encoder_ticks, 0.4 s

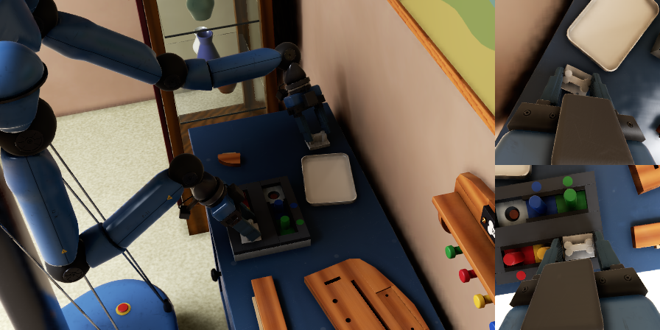R joints -13 -8 128 -11 -89 8, 476 -172 57, 55 -8 -83, 0 -100 9, 59. L joints 4 45 46 36 -82 -78, 725 131 39, 20 -58 -79, -95 -33 0, 48. Torso joints 614. Base. Camera 336 -1272 1198, 10 75 -65, 98 -20 -8
1904,1961,3507,1918,1039,2141,59,2096,2562,2569,2463,1119,1164,48,614,0,0,2048

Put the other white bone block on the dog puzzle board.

1962,1995,3566,1954,961,2102,70,2075,2504,2763,2441,1047,1298,39,614,0,0,2048
